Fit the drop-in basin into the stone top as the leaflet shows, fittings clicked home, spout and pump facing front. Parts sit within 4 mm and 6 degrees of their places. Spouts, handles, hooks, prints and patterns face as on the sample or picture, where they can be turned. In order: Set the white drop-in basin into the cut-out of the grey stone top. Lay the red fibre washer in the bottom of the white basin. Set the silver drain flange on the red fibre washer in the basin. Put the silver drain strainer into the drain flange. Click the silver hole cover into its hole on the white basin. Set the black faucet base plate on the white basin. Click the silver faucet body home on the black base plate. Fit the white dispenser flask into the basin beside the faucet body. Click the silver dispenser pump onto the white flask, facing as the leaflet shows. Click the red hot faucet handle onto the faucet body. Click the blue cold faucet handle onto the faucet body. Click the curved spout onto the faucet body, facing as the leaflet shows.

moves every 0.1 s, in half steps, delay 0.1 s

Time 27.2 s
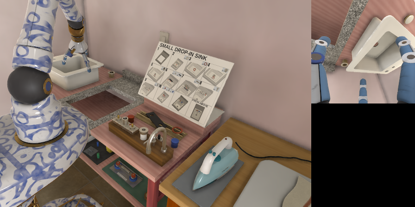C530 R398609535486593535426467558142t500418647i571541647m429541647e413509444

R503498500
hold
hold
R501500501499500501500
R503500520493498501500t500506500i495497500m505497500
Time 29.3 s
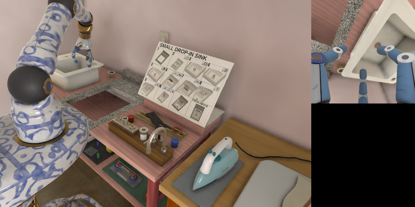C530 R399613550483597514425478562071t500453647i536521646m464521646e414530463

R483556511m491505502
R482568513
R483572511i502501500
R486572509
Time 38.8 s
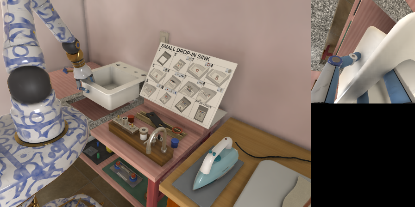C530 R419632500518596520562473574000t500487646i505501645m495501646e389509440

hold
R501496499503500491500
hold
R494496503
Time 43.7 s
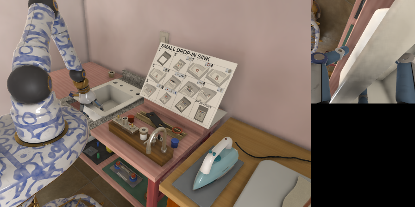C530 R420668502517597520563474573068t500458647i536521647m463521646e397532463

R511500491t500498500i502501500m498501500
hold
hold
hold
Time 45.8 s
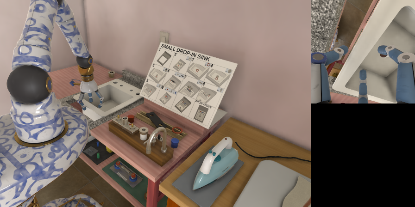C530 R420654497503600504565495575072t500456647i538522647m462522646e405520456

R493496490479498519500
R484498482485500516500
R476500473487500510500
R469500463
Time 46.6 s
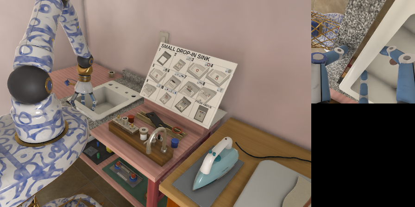C530 R411653486488598487564517575075t500456647i538526646m462525646e410520456

R486502483m500495500
R490500487i501493500
R491500489m499495501
R491502489
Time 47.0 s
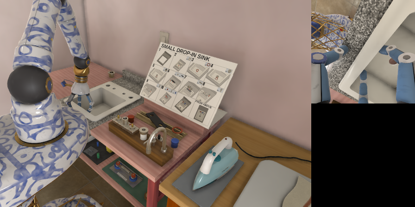C530 R409653483488598487564518575073t500456647i539523647m462523646e408519455

R491500492i500496500m500498500
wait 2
Ri500494500
hold
R497498497t500503500i498495500m502496500
R503478503t500505500i496496500m504496500
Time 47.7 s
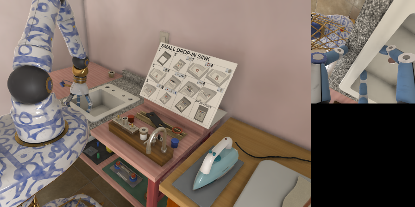C530 R408653482488598487564518575074t500456647i539523647m461523647e408518454

R516456510501500499500t500505500m504497500
R538440510508500497500t500505500i496496500m504497500
R564440504514500494500t500501500i499499500m501499500
R585452491521500490500t500505499i493496498m507496498
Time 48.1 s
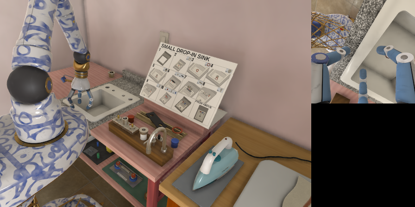C530 R410647483489599488564517575066t500460647i536520647m464521647e409513449

R596464479527500487500t500501500i497499500m502499500
R602474471530500484500t500504499i495498499m504498499
R602482468528500483500t500499500i501501500m500500501
R602488465525500480500
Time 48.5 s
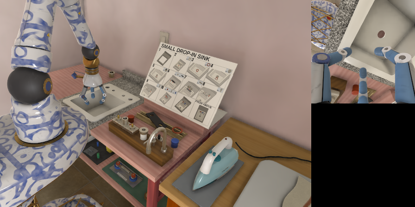C530 R432636480498600508565496576057t500464646i531518646m468518646e417504437

R603492464521500479500
R603494464514500480500
R602496465508502483500
R602498465503502486500
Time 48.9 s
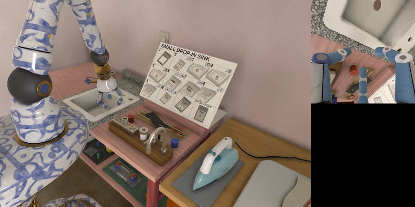C530 R454634473512597523562475574058t500463646i532519646m468518647e428501428

R603500464498500487500
R603500464493500493500
R603500464489502497500
R606500464486502503500
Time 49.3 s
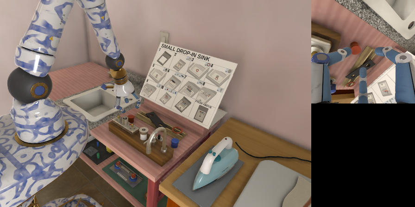C530 R477634466520595523560470574058t500463646i532519646m468518647e439502424

R606500464483500506500
R606502464483500509500
R604504465483500511500
R606506464485500516500
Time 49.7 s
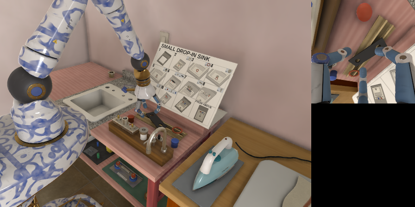C530 R497634458516598513561480576058t500463646i532519646m468518647e449507424

R606508464487500516500
R600512467490500513500e565558505
R589516470492500511500
R565524480496500507500
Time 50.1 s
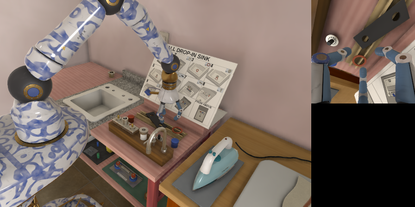C530 R521636450503600502563497578058t500463646i532519646m468518647e464518424

R538530487
R517520494
hold
R499502501500500500500
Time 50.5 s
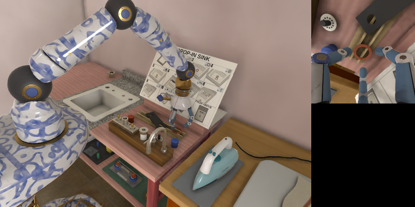C530 R531641446500600500563501578058t500463646i532519646m468518647e472527424

R499500501
hold
R500502500
R500518497500502500500
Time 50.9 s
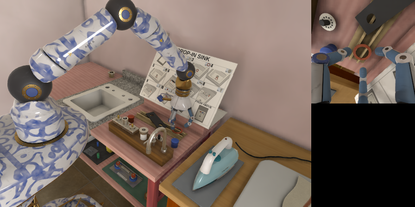C530 R531641446500600500563501578058t500463646i532519646m468518647e472527424

R501532496500504500500
R500536497
R499532499
R500518500
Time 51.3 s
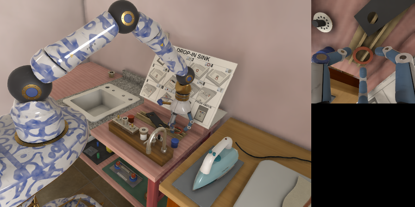C530 R531647446500600500564501577058t500463646i532519646m468518647e474530425

hold
hold
Rt500502501i498499501m503498500
Rt500504501i496498501m505497500
Rt500505500i496498500
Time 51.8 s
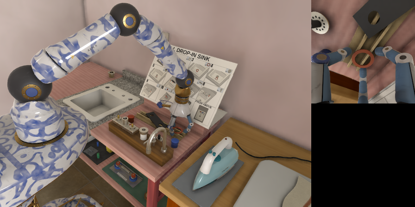C530 R531649446500600500564500577057t500464646i532519646m469518647e475532425

Rt500506500i495497500m505497500
Rt500506500i495497500m505497500
Rt500501500m501499500
Rt500504499i496497499m505497498
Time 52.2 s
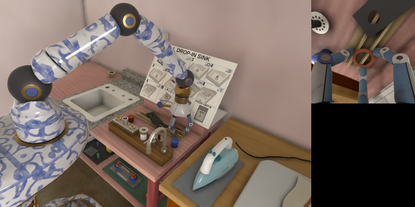C530 R531649446500600500564500577047t500469647i528516647m473516647e475532425

Rt500508497i491495496m511494496
Rt500513495i486492494m516491493
hold
hold
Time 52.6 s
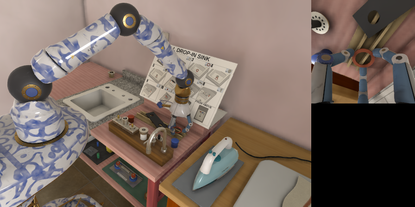C530 R531649446500600500564500577044t500470647i527516647m474515647e475532425

Ri486491494
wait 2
R500478500
R500454500
R497430500501496499500
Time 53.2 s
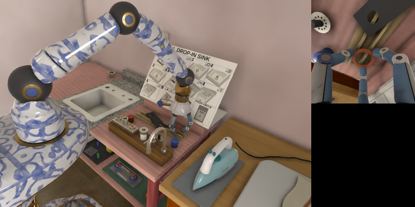C530 R531648446500600500564500577044t500470646i526516646m475515646e474531425

R496414501501492496500
R492400503503486491500
R486394503504484490500
R477392506504482490500
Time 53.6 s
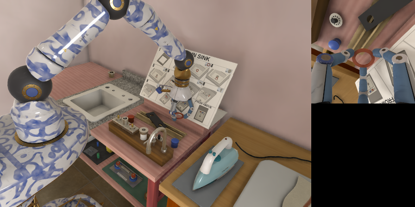C530 R530627446505600502558496581044t500470646i526516646m475515646e467519422

R469396512504480490500
R455402517504480487500
R441412520504478487500
R425428525506476489500
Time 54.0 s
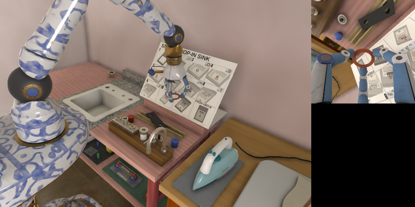C530 R522605449514599507545488589044t500470646i526516646m475515646e452505415

R415444529506476489500
R406464533504476490500i487490494m513492495
R398482535506474491500
R397494539506474494500
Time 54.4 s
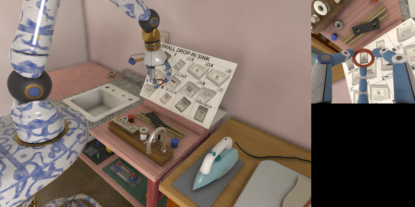C530 R506595455520597513529482594044t500470646i527516646m475515646e434495408

R399498540506472494500
R401500546504472496500
R403500550504472499500
R406500556503470500500
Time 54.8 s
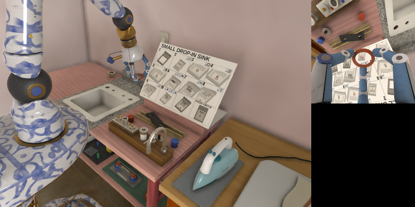C530 R484594464522595521508477597044t500470646i527515646m475515646e421492402

R409500559503470500500
R413500563501470501500
R416500569500470503500
R420500573499470504500
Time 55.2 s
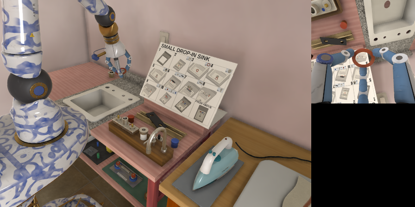C530 R462594478517595527484476596044t500470646i527515646m475515646e417491401

R423502576497472503500
R427514577496472501500
R430528577494472503500
R440550570492472503500
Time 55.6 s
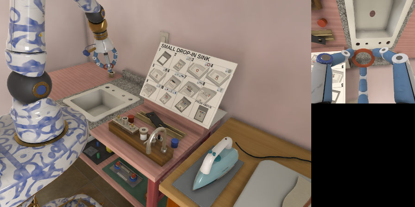C530 R445596495510596526464479591044t500470646i527515646m475515646e420493410

R448572558490474501500
R457588547490474501500
R466596537489474500500
R476602527486476500500
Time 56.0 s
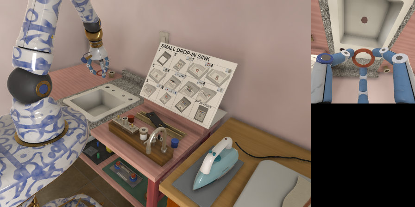C530 R434613507504598519447486584044t500470646i527515646m475515646e425500428

R482606521486478500500
R486608517486478500500
R490606513487478502500
R492608509487482502500
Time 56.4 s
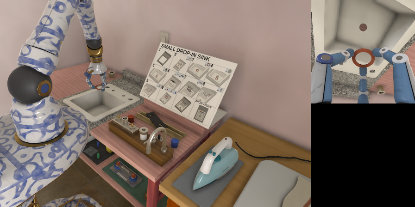C530 R429636511502600509434495575044t500470646i527515646m475515646e430513446

R494608506489484500500
R496600504492484500500
R499590501494488500500
R500574500497492500500i486491495m512491495
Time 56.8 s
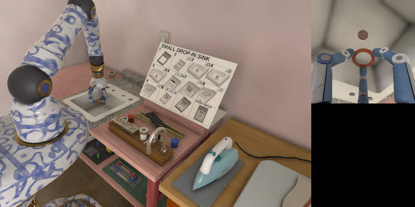C530 R428658512500600500425500566044t500470646i527515646m475515646e432530460

R500556500
R500530500500498500500
hold
hold
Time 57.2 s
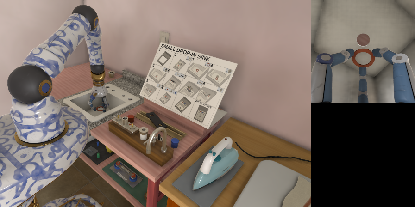C530 R428669512500600499423501564044t500470646i527516646m474514646e433540465

hold
R499512490
R497526477
R496534470
R497536472497500500500
